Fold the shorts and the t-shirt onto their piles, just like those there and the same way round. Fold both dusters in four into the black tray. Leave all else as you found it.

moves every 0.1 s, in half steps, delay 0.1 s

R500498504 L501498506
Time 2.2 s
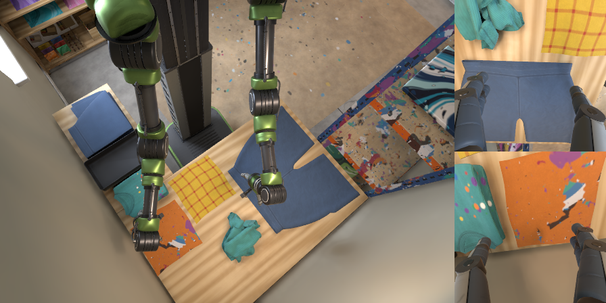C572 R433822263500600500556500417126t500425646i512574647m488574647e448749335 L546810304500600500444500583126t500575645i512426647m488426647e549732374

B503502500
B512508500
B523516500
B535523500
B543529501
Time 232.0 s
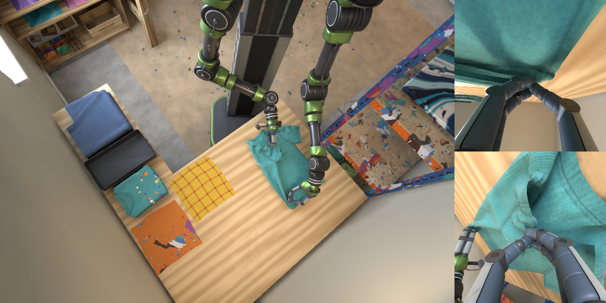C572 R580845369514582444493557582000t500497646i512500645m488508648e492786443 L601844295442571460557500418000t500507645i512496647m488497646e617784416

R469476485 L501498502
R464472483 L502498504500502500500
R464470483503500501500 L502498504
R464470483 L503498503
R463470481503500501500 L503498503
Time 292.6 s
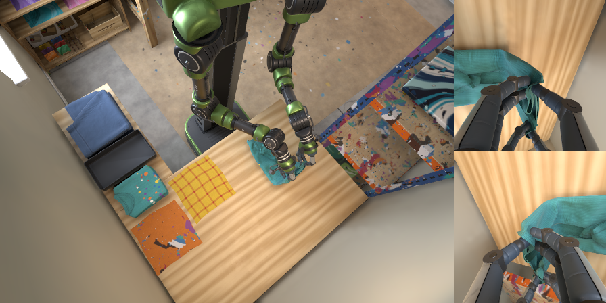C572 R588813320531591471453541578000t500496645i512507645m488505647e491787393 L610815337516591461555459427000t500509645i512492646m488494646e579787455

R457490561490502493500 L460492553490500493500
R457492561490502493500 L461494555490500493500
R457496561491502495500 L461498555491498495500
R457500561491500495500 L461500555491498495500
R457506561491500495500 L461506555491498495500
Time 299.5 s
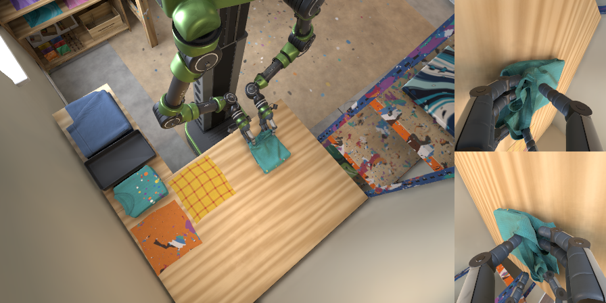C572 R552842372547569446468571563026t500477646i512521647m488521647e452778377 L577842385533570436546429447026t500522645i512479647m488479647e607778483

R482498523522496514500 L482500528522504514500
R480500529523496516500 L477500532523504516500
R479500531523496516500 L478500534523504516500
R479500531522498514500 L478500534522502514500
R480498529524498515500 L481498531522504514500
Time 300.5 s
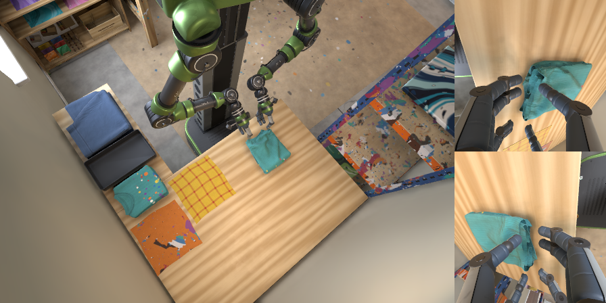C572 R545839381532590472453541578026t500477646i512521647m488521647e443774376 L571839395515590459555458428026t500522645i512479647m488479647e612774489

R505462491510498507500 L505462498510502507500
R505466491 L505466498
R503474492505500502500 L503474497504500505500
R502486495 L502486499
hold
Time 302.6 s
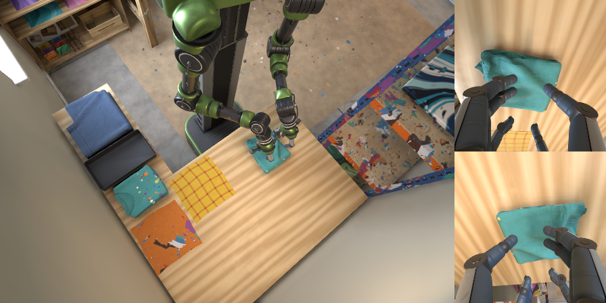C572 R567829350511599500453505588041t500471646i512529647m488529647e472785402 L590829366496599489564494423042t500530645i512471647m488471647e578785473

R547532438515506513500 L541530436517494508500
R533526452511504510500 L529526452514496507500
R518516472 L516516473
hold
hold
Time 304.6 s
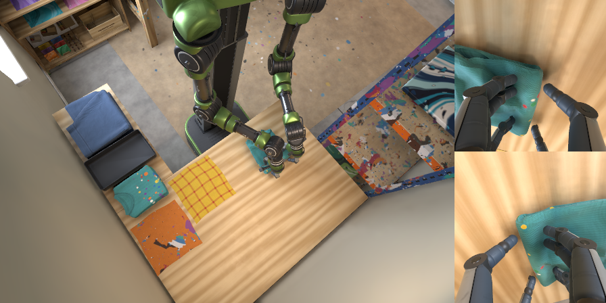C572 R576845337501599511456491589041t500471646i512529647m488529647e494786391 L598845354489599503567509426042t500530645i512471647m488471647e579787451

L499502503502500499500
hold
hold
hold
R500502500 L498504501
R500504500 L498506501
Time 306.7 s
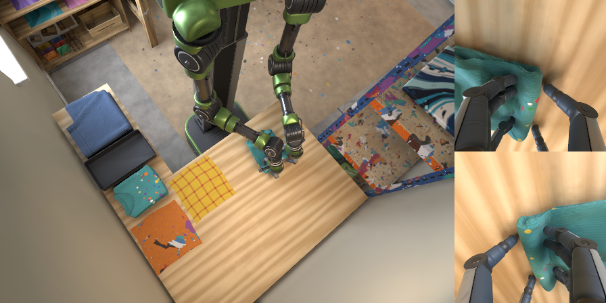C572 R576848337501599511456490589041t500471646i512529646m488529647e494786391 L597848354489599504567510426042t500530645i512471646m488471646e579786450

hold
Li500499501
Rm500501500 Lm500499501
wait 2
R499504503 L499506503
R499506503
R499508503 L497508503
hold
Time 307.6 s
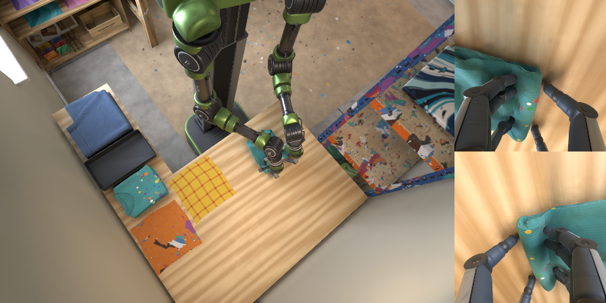C572 R576849337501599511456490589041t500471646i512529646m488529646e494786391 L597848354489599504567510426043t500530645i512471647m488471647e579786450

R498508501
Rm500501501 L499508503
R499508503 Li500499500m500500499
hold
R499508503i500502501 L498508501i500499500
Rt500499499 Li500499500
Lm500499501
Ri500502502
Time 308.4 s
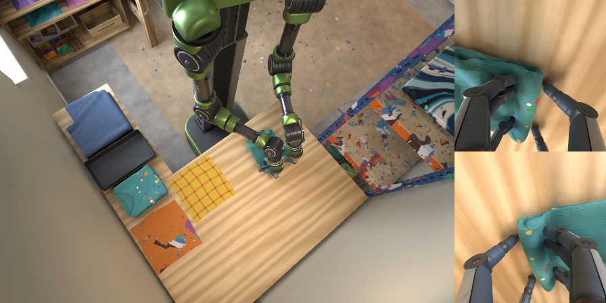C572 R576849337501599511456490589041t500470646i512529646m488529647e494786391 L597849354489599504567510426042t500530645i512472646m488471646e579786450

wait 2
Rt500504500i500496500m500495500 Lt500495500i500504501m500504501
R498508505i500495500 L498506505
R496508506i500495500m500495500 L496506506t500495500i500504500m500504500
R497506508t500504500i500495500m500495500 L494508507t500495500i500505500m500505500
R497506508t500504500i500495500m500495500 L494508507t500495500i500505500m500505500
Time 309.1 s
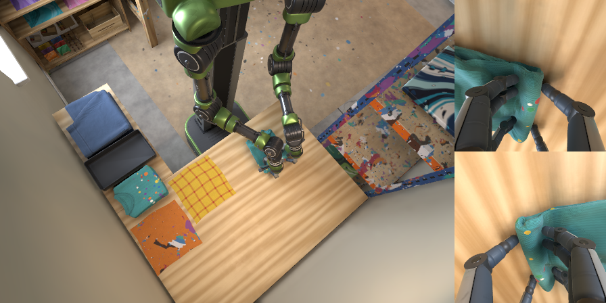C572 R576849338501599512456490589035t500473645i512526646m488526647e494786391 L597849354489599504566510426035t500526645i512474647m488474647e579786450

R497508508t500504500m500495500 L494506507t500495500
R497508508t500504501i500496501m500495500 L494506507t500495500i500504500m500504500
R497508508t500504501i500496501m500495500 L494508507t500495500i500504500m500504500
R495506509t500504500i500496501m500495500 L494508507t500495500i500504500m500504500
Rt500506500i500496501m500495500 L494508507t500495500i500504501m500504501
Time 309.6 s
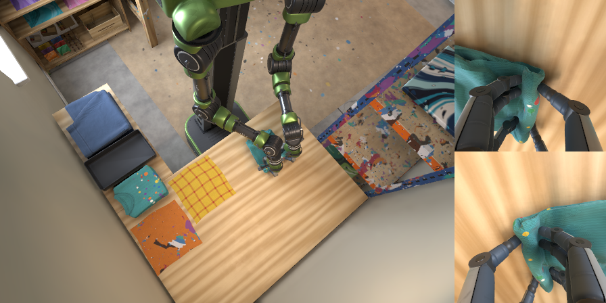C572 R575849339501599511456490589025t500478646i512521646m488520647e493786392 L596849355489599504567510426023t500519646i512479646m488479646e579787452

R495508509t500506500i500496501m500495500 L494508507t500495500i500504501m500504501
R497508508t500506500i500496500m500495500 L494508507t500494500i500504501m500504501
R495508509t500506500i500495500m500495500 L493508510t500494500i500505500m500505500
R495508509t500506499i500495500m500495500 L493508510t500494499i500505500m500505500
R495508509t500506500m500495500 L493508510t500493499i500505500m500505500
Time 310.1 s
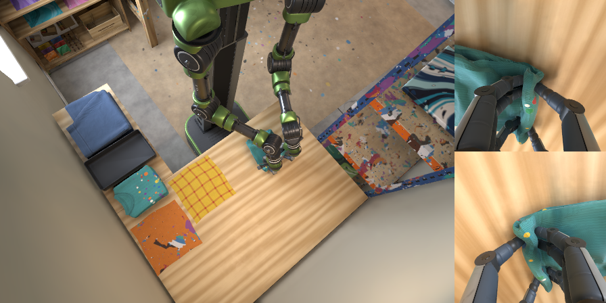C572 R575849341501599511456490589013t500485646i512515646m488515647e492786392 L595848356489599503567510426013t500514646i512484647m488484647e579787453

R495508509t500507500i500496501m500494500 L493508508t500494499i500505500m500505500
Rt500502499i500496500 L494508507t500496500i500505500m500505500
R496508506i500496500m500494499 Lt500499499i500505500m500505500
Rt500501498i500495500m500493499 L496510506i500506500m500505500
Rm500493499 Li500506500m500506500
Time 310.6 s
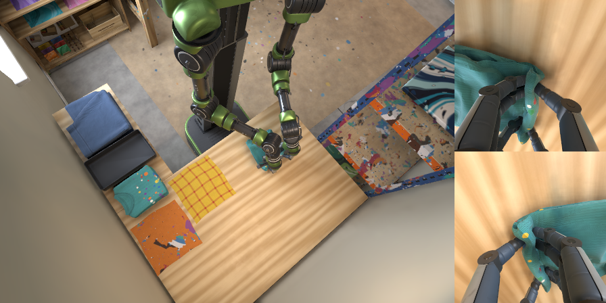C572 R574849342501599511456490589008t500486647i512511646m488510647e491787393 L594848357490599503567509426006t500512647i512489647m488489647e579787454

Ri500496500m500499499 L497508503i500501500m500506500
Rt500511496i500495498m500493497 Lt500495498i500503499m500502499
Rt500521490i500488494m500486493 Lt500484493i500511495m500510495
R500508500t500529484i500481490m500479489 Lt500475487i500518491m500517491
Lt500471484i500522489m500521490
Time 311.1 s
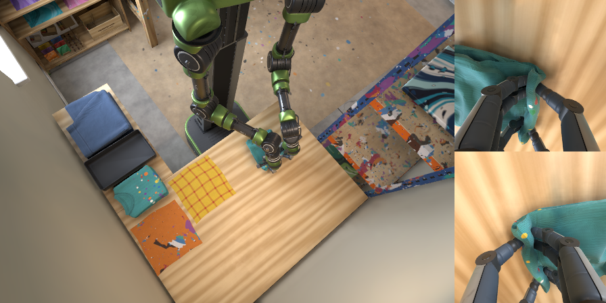C572 R574849342501599511456490589005t500486646i512509646m488508647e491787393 L594848357490599503567509426005t500513646i512491647m488491647e579787454

Lm500520490
Rt500526486
Rm500480490
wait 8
R498498501499500498500 L499500503497500499500
R496488502497500497500 L500490504
R497474503496500495500 L498476505495500498500
R497462503494500496500 L496462506494500496500
R496454506493500494500 L496454506491500495500
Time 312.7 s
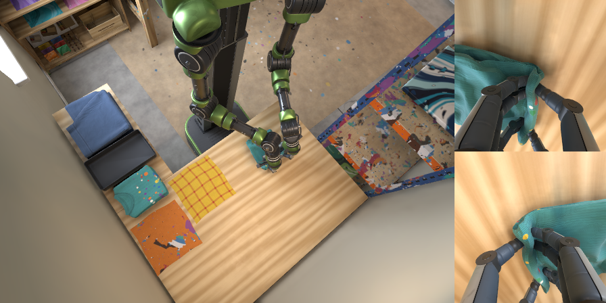C572 R574847342502599510456492589003t500487645i512508645m488508646e489787394 L594847358490599502567508426002t500512645i512492646m488493646e579787455

R494450507490500493500 L496450506489500494500t500473485
R494450507492500493500 L498450505489500496500
R495450504492502493500 L496452506491500495500
R495452504492502493500 L498452505491500495500
R495454504493502494500 L498454505491500495500
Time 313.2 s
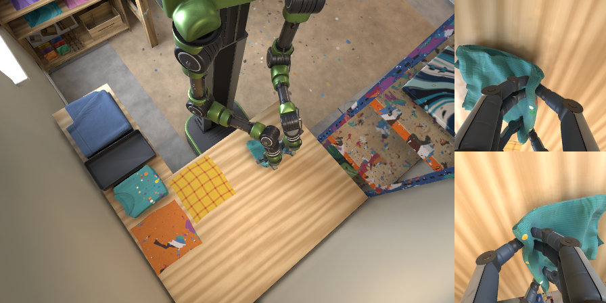C572 R573836343507600505456499590003t500487645i512508645m488508646e485787396 L593836359493600495567501426002t500512645i512492646m488493646e578787460

R495460504496500495500 L498460505
R495470504497500497500 L498468505495498498500
R497482503
hold
L498498501500500500500
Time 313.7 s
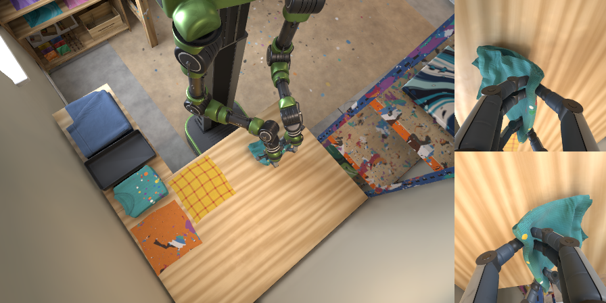C572 R573828343510600501457503590003t500487645i512507645m488508646e483787397 L593828359496599491567496426002t500512646i512492646m488493646e578786463

hold
hold
hold
hold
R499490503499500498500 L501490502
R499478503497502497500 L501478502497502499500
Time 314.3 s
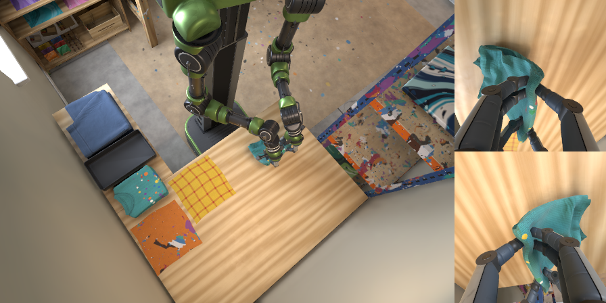C572 R573828343510600501457503590003t500487645i512507645m488508646e483787397 L593828359496599491567496426002t500512645i512492646m488493646e578786463

R499458503 L500458500497502497500
R496444502495504498500 L498446501496502495500
R496434502494504496500 L500436500496502495500
R496432502494504496500 L500432500496502495500
R499432503496504495500 L502432499494504496500
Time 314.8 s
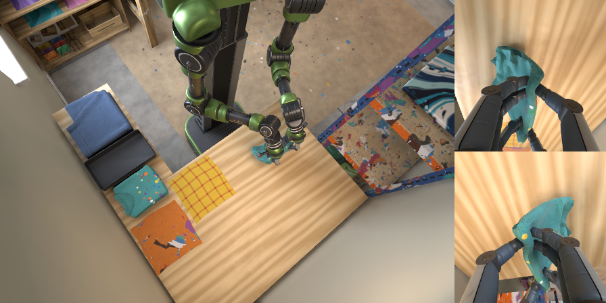C572 R572818343512599498458507591003t500487645i512507645m488508646e483787397 L593818359498599488566493425002t500512646i512492646m488493646e578786462

R498432501496504495500 L501432497494504496500
R499434498494508496500 L503434492494506496500
R501438493492512497500 L504436485494510496500
R504444480492514497500 L507444473492512497500
R506452469492516497500 L511452460492514497500
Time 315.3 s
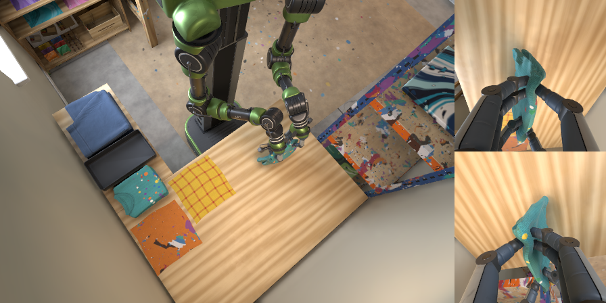C572 R573804343515599493464512592003t500487645i512507645m488508646e486787396 L594804357500599484562488423002t500512646i512492646m488493646e578787459

R508460459492514497500 L513460450492514497500
R509466457492514497500 L515466445494512496500
R509470452495512498500 L515470441494510496500
R509470452495512498500 L515472441495510498500
R508472450495510498500 L515472441495510498500
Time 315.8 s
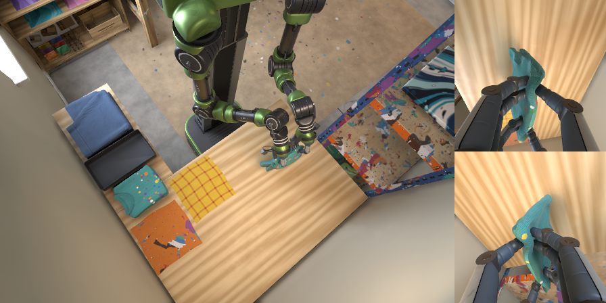C572 R575795334516598487473517595003t500487645i512507645m488508646e493786392 L597795346500598479555483418002t500512645i512492646m488493646e579786448

R509474452495510498500 L515474441495508498500
R510476449495510498500 L514476439495508498500
R510478449495510498500 L514478439495508498500
R510478449495510498500 L514478439495508498500
R510478449495510498500 L514478439495508498500
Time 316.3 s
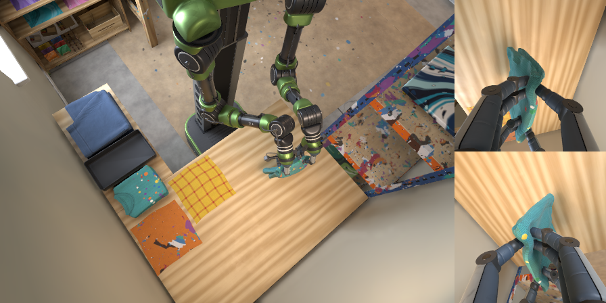C572 R577790323516597482480521596003t500488645i512507645m488508646e500785387 L600790332500597476549480416002t500512645i512492646m488493646e581784435

R510478449495508498500 L514478439495508498500
R510478449495508498500 L515480441495508498500
R508484459495506498500 L512482449
R507486466495506498500 L509486461496504500500
R503494483497504499500 L505492478
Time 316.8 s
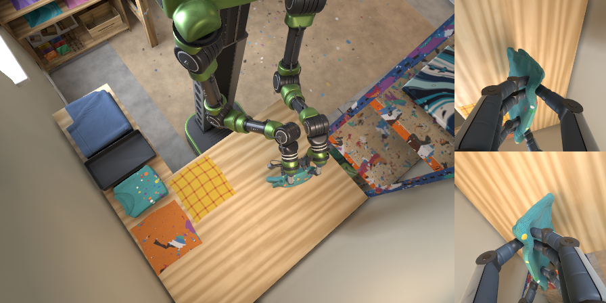C572 R579786312516596478486524596002t500488645i512507645m488508646e507783382 L603786320500597474545477414002t500512645i512492646m488493646e584781424

R501496493 L503496492497502499500
hold
hold
hold
hold
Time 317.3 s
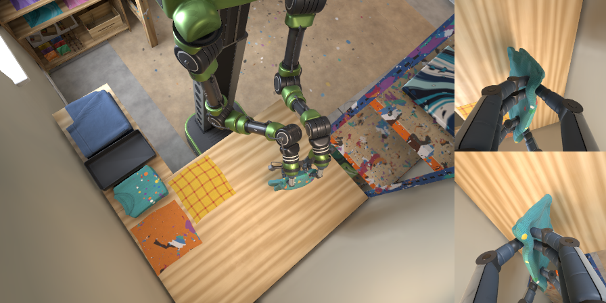C572 R580785310516596477488525596002t500488645i512507645m488507646e508783381 L604785318500596473544476414002t500512645i512492646m488493646e584780422

hold
hold
hold
hold
hold
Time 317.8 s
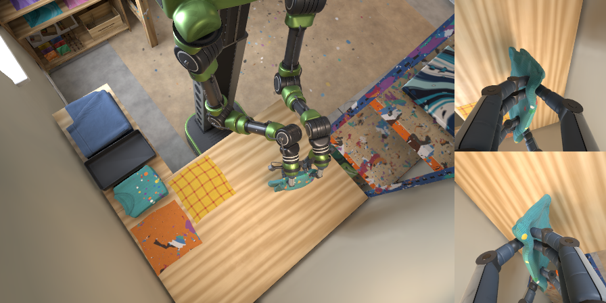C572 R580785310516596477488525596002t500488645i512507645m488507646e508783381 L604785318500596473544476414002t500512645i512492646m488493646e584780422

hold
hold
hold
hold
hold
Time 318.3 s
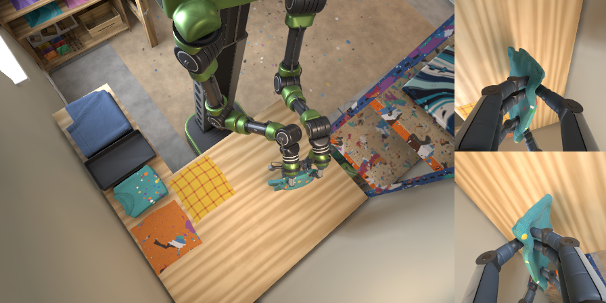C572 R580785310516596477488525596002t500488645i512507645m488507646e508783381 L604785318500596473544476414002t500512645i512492646m488493646e584780422

hold
hold
hold
hold
hold
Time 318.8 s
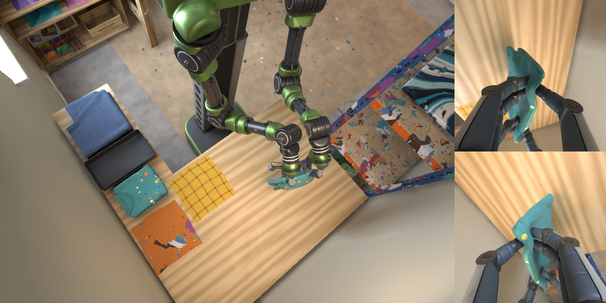C572 R580785310516596477488525596002t500488645i512507645m488507646e508783381 L604785318500596473544476414002t500512645i512492646m488493646e584780422

hold
hold
hold
hold
hold
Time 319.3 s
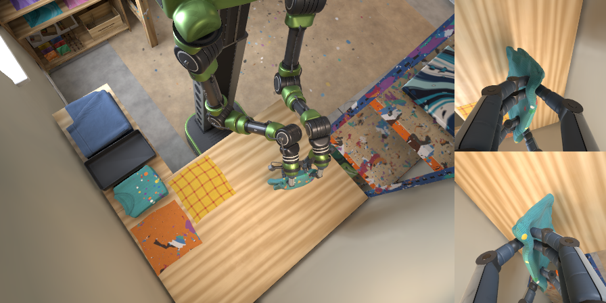C572 R580785310516596477488525596002t500488645i512507645m488507646e508783381 L604785318500596473544476414002t500512645i512492646m488493646e584780422

hold
hold
hold
hold
hold
hold
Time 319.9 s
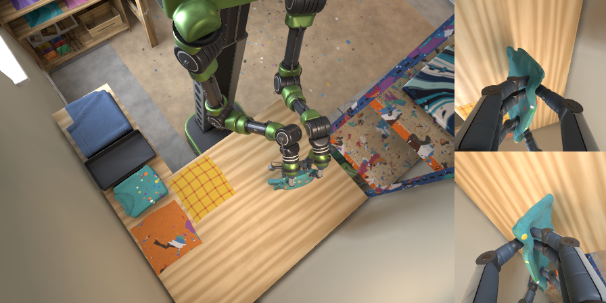C572 R580785310516596477488525596002t500488645i512507645m488507646e508783381 L604785318500596473544476414002t500512645i512492646m488493646e584780422

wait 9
B500500498
B501499492
B503498483
B504497473
B505497464
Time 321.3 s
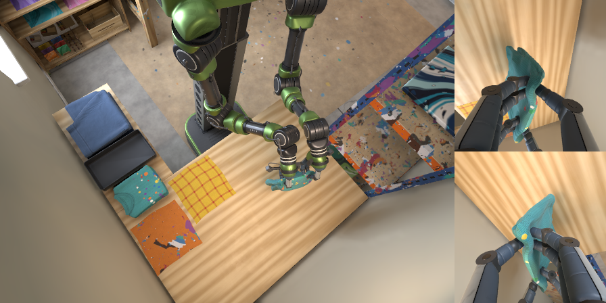C572 R576785308515596477491525596002t500488645i512507645m488507646e507783380 L600785315499596473541476412002t500512645i512492646m488493646e584780420

B506496456
B507495449
B508494442
B509494435
B510493429
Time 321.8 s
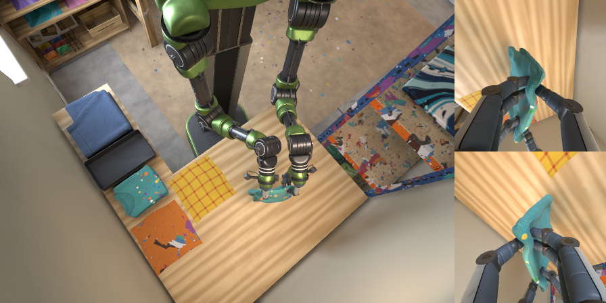C572 R551785296511596475508525597002t500488645i512507645m488508646e497783380 L576785298494596473525476406002t500511645i512492646m488493646e579780406

B511493424
B511492420
B511492417
B511491414
L498500505 B512491413
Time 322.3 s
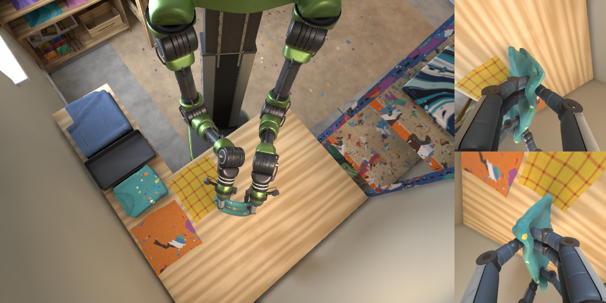C572 R508785287504596473534525591002t500488645i512507645m488508646e480783382 L533785282487596476498476403002t500511645i512492646m488493646e566780385

B512491413
B512492413
B512492414
B511492417
L509498505 B510492421
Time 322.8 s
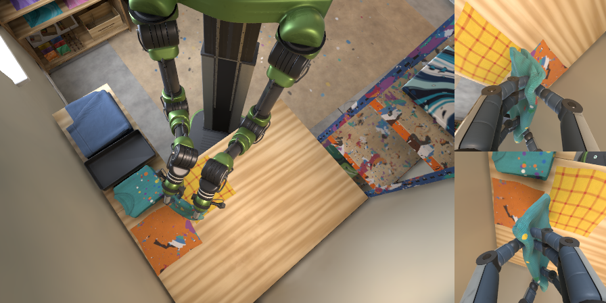C572 R459785291495596473560525576002t500488645i512507645m488508646e463783391 L482785279480596481469476408001t500511645i512492646m488493646e546780368

B510492425
B510493430
B510494436
B508494443
B507495450
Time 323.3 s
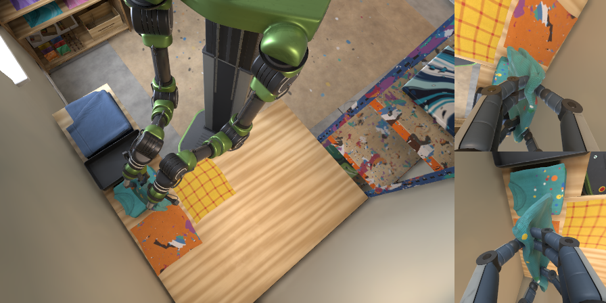C572 R423785305489596475577524558002t500488645i512507645m488508646e451783401 L441785288476596487446476419001t500511645i512492646m488493646e526780358

B506496458
B505497466
B504498474
B502499483
hold
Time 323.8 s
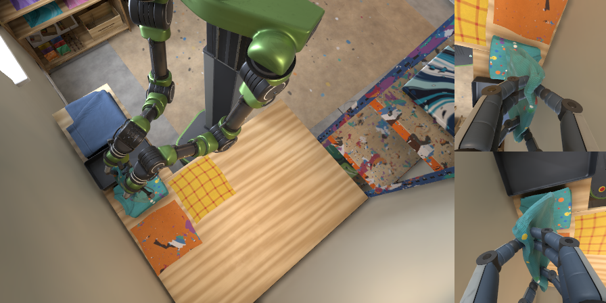C572 R406785316485596476584525548002t500488645i512507645m488508646e445783408 L422785296475596490437476427001t500511645i512492646m488493646e513780354

hold
hold
B500500500
hold
hold
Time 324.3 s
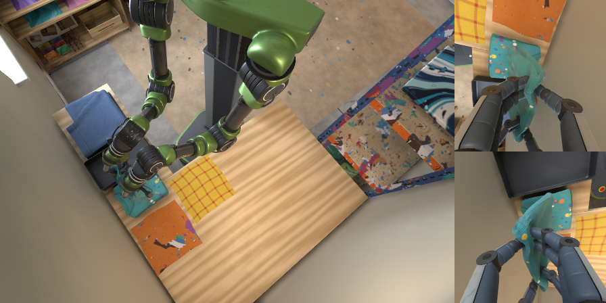C572 R406785316485596476585525547002t500488645i512507645m488508646e445783409 L422785297475596490436476427001t500511645i512492646m488493646e512780354

hold
hold
hold
hold
hold
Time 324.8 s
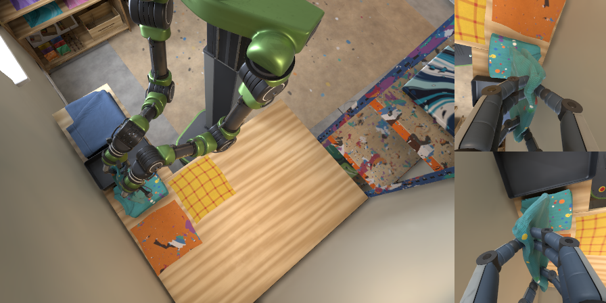C572 R405785316485596476585525547002t500488645i512507645m488508646e445783409 L421785297475596490436476427001t500511645i512492646m488493646e512780354

hold
hold
hold
hold
hold
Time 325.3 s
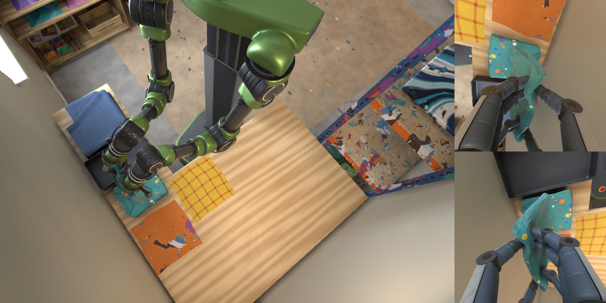C572 R405785316485596476585525547002t500488645i512507645m488508646e445783409 L421785297475596490436476427001t500511645i512492646m488493646e512780354

hold
hold
hold
hold
hold
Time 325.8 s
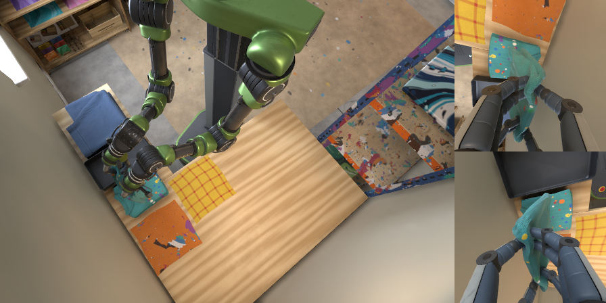C572 R405785316485596476585525547002t500488645i512507645m488508646e445783409 L421785297475596490436476427001t500511645i512492646m488493646e512780354

R500500496499500503500 L500500496499500503500
R495500489495500504500 L495500489496498506500
R487500482493502508500 L489500481493498510500
R482500475490502511500 L483500477490496511500
R478500470489502514500 L481500471489496514500
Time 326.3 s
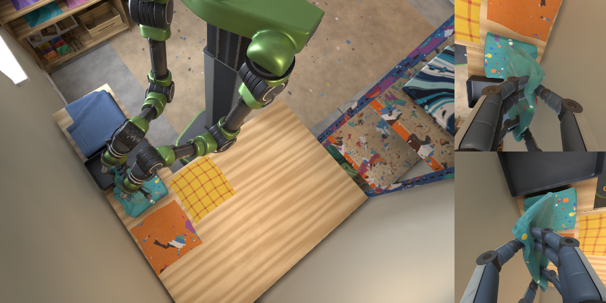C572 R404785314483595474584528546002t500488645i512507645m488508646e445783409 L420785295471595488438472427001t500511645i512492646m488493646e512780354

R477502469488502516500 L478500470488496516500
R477502469486502517500 L478502470486496517500
R476502471486502517500 L477502473486496517500
R477504473484502518500 L477504473484496518500
R475506474484502518500 L476506476485496520500
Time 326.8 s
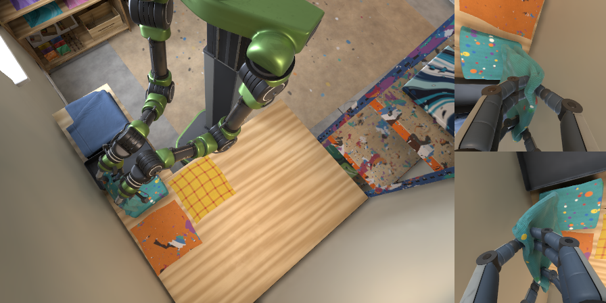C572 R398785308472590466581541542002t500488645i512507645m488508646e445783409 L414785288462590478444459428001t500511645i512492646m488493646e513781354

R476512476484504518500 L476512476485496520500
R476518476484504518500 L477518478487496519500
R478524479486504517500 L479524479487496519500
R481528482485504515500 L481528482488496516500
R485526487486502513500 L485526485489496516500
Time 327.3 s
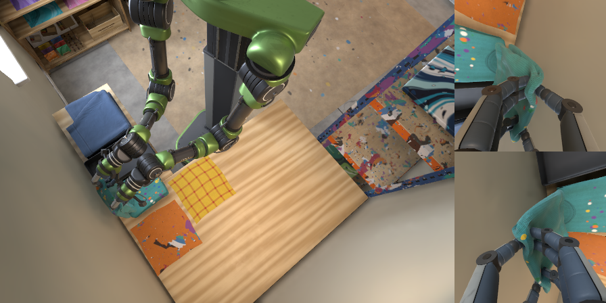C572 R392788302460581458576555535002t500488645i512507645m488507646e445784411 L408788283451581468452445432001t500511645i512492646m488493646e515782356

R491522491490502511500 L489522490492498512500
R495514494 L495514494494498507500
hold
R502502499
hold
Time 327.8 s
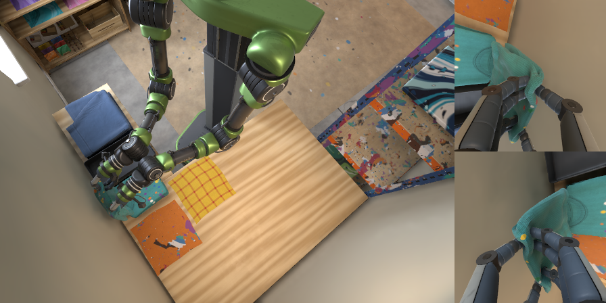C572 R389791300455576454573561531002t500488645i512507645m488507646e446784413 L406791281447577464457439434001t500511645i512492646m488493646e516782357

hold
hold
hold
R505498502 L504498500
hold
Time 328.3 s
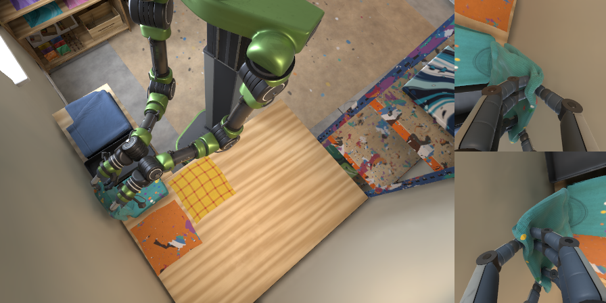C572 R389791300455576454573561531002t500488645i512507645m488507646e446784413 L406791281447577464457439434001t500511645i512492646m488493646e516782357

hold
hold
L504500500
hold
hold
hold
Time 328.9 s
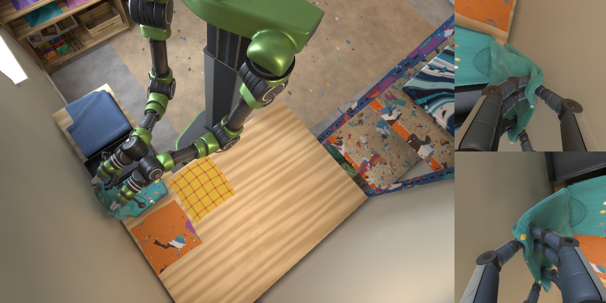C572 R390791300455577454573561531002t500488645i512507645m488507646e446784413 L406791281447577464457439434001t500511645i512492646m488493646e516782357

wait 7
R500506500 L502504499
R497510497 L498510496
R493518494 L495518494
R491524491 L494524492
R491528491500500500500 L494528492
R492530493 L494530492
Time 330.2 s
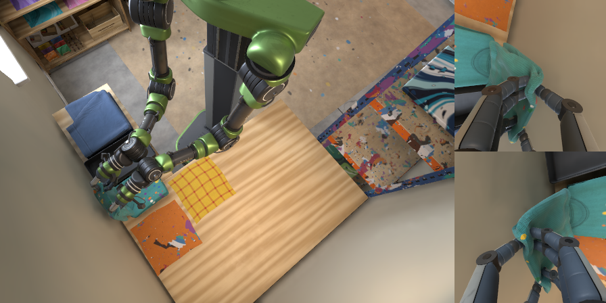C572 R388793300455577454573561531002t500488645i512507645m488507646e446784413 L404793280447577464457439433001t500511645i512492646m488493646e515782356

R493530494501500497500 L496532495502502499500
R497532497 L498532496
R503530501 L505532502
R510530507502500499500 L510528507502500499500
R516526512 L516526512
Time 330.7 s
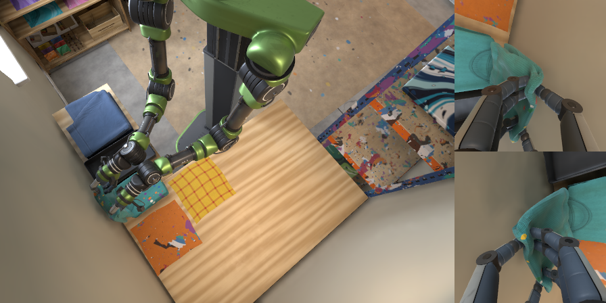C572 R386800298456577454573560532002t500488645i512507645m488507646e445784412 L403800279447577465456440433001t500511645i512492646m488493646e515782356

R523522516 L523520516
R524518520502500499500 L526518519501500497500
R527516521 L526516519
R527514521 L526516519
R527514521 L526514519
